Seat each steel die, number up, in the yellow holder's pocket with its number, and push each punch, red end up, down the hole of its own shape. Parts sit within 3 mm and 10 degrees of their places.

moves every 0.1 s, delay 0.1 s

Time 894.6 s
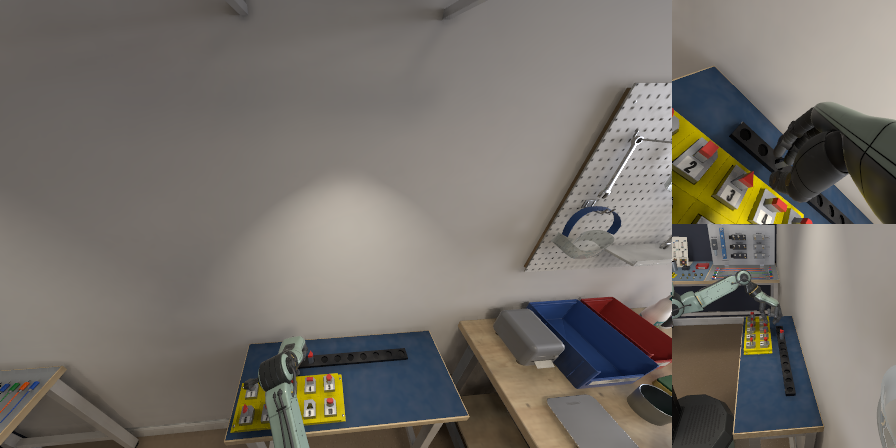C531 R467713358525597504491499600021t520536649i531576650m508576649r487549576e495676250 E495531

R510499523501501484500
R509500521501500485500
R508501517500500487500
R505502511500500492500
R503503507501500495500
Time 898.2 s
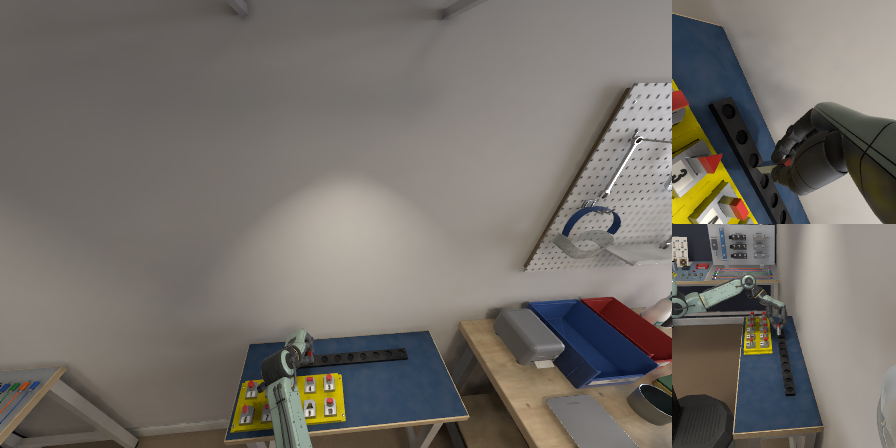C531 R475713364544588518464499593004t520544649i531565650m508569650r487552567e496676249 E495531

R503491488499483501500
R503491488499483502500
R503492488500482502500
R503492488499482502500
R503492488499483502500
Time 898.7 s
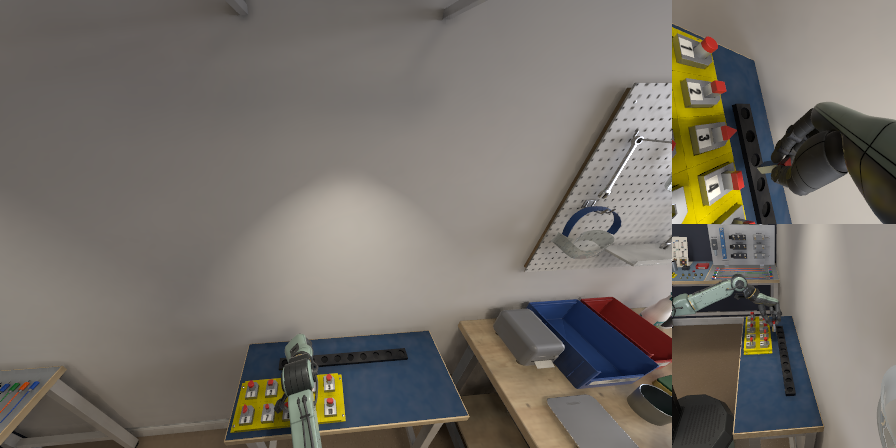C531 R476709358533589531435498576004t520544649i531565650m509569650r487552567e500676239 E495531

R503493488499483502500
R503495487499483501500
R503494488499482501500
R503495488498482501500
R503496488498483501500
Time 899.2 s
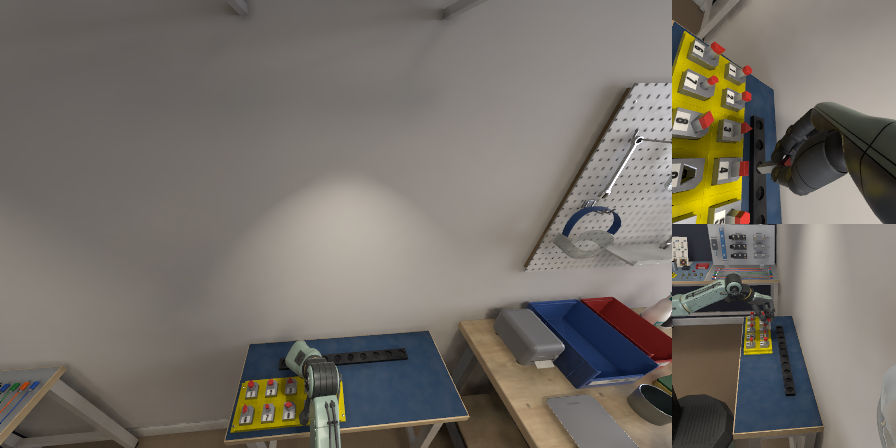C531 R477705351519590539413497549004t520544649i531565650m509569650r487552567e500676236 E495531

R503498489498483501500
R503499489497482501500
R503500488497482501500
R503501488498483501500
R503502488497483501500
